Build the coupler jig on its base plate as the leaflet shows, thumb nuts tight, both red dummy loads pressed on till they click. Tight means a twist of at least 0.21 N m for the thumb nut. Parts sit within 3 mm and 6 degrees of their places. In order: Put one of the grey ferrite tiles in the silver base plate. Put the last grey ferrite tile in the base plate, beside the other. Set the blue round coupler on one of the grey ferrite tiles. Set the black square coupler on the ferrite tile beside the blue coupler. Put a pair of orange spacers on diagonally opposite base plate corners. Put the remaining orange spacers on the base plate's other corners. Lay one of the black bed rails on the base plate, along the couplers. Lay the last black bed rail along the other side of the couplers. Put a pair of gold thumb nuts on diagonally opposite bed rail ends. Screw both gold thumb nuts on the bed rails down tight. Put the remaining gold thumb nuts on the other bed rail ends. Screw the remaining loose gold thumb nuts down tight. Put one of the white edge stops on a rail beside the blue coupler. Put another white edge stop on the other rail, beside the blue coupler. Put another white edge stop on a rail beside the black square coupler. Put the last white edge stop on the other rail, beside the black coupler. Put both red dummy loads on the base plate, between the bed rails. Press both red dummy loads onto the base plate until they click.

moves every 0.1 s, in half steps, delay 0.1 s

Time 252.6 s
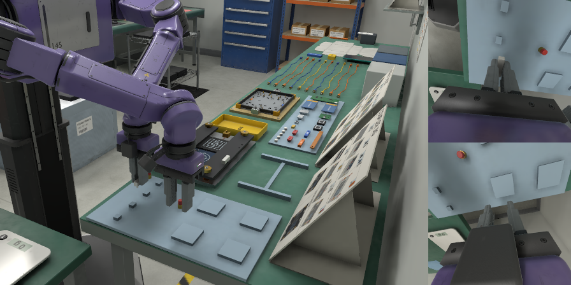C526 R485625426500600500588500452030e407540425 L461630464500600499590499456011e474540541

L599496610
L600500613
L601502611e552488604
L601502611e544488606
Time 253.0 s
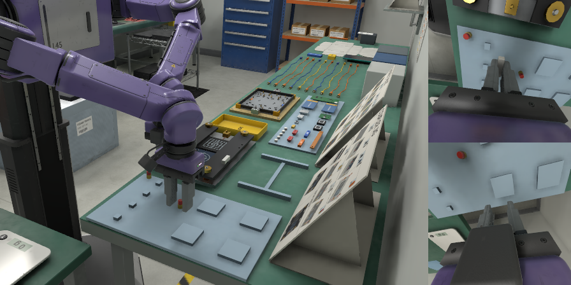C526 R485625427500600500588500452030e407539425 L474629478500600499590500456011e483537553

L601502611e537492605
L601500611e529492605
L601498611e523496604
L601500611e517498599
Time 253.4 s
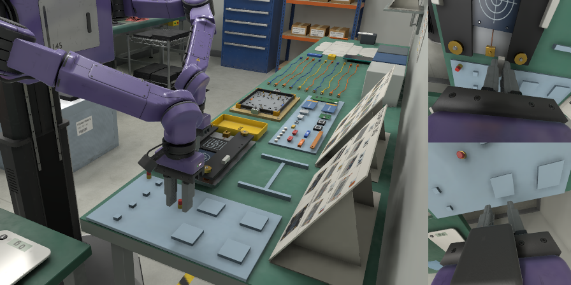C526 R485625427500600500588500452030e406540425 L490629495500600499590500456011e489535570

L601502611e511502593
L601502611e506506589
L599500610e501504586
L598502609e498506581
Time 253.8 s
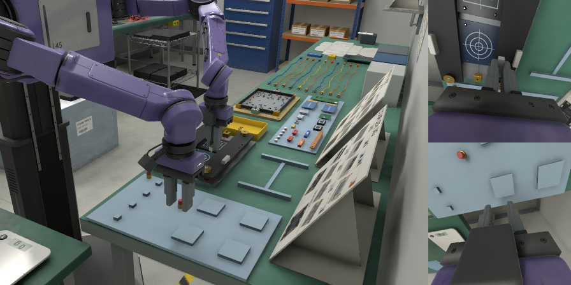C526 R485625427500600500588500452030e407540425 L506629512500600499590500456011e492535585

L592504600e496510565
L581512590e496516551
L563520568
L545526548
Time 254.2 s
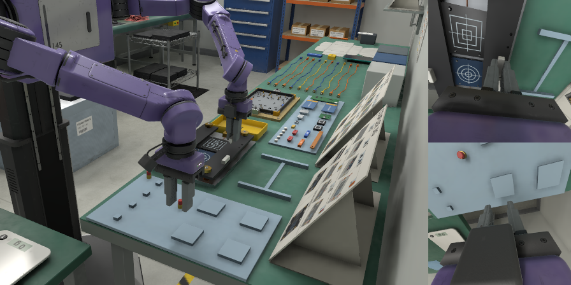C526 R485625427500600500588500452030e407540425 L522630530500600500590500456011e491538598

L525524527
L511522512
hold
hold
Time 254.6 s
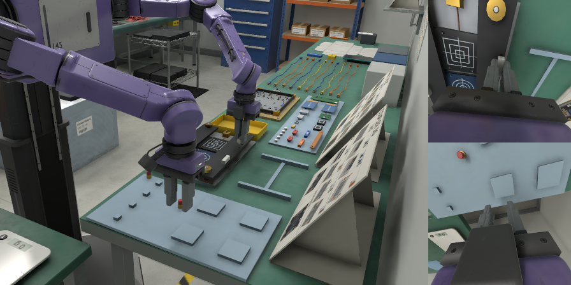C526 R485625427500600500588500452030e407540425 L527634534500600500590500456011e491539599

hold
hold
L500502500
L500504500
L500508500
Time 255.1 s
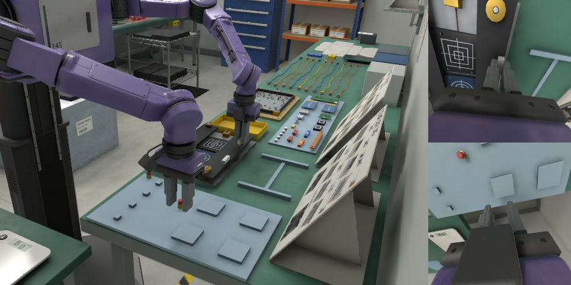C526 R485625427500600500588500452030e407540425 L527635534500600500590500456011e491540599

L500510500
L500512500
L500514500
L500514500
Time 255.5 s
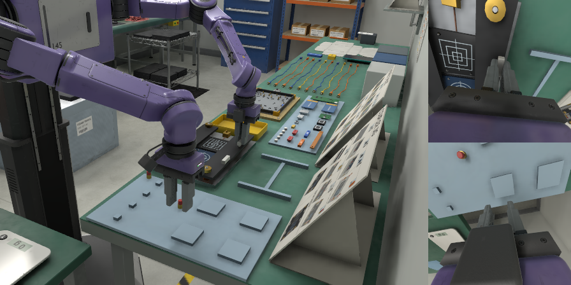C526 R485625427500600500588500452030e407540425 L527637534500600500590500456011e491540598

L500514500
L500512500
hold
hold
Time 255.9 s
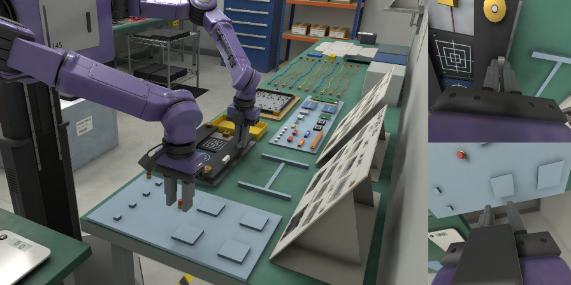C526 R485625427500600500588500452030e407540425 L527639534500600500590500456011e491541598

L500502500500498500500
hold
hold
L500502500500500500514
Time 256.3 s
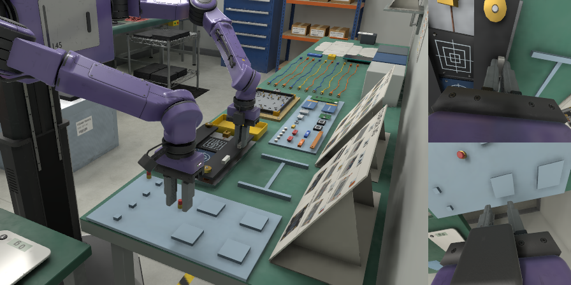C526 R485625427500600500588500452030e407540425 L527639534500600500590500456011e491541597

hold
hold
hold
R499500502 L499498502
R499502509 L499490502
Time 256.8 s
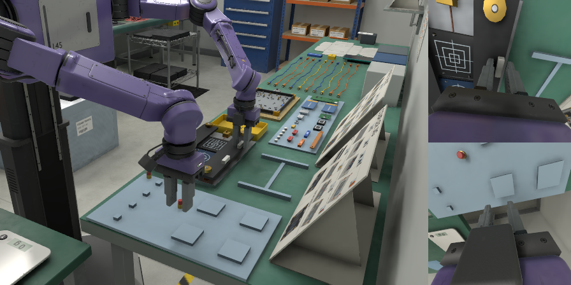C526 R485625427500600500588500452030e407540425 L527639534500600500590500456025e491541597

R499506519 L498482499
R497510539500498500500 L490470493
R495516560500496500500e508506506 L476464486500500500506
R494524583e510506510 L450464470e499482504
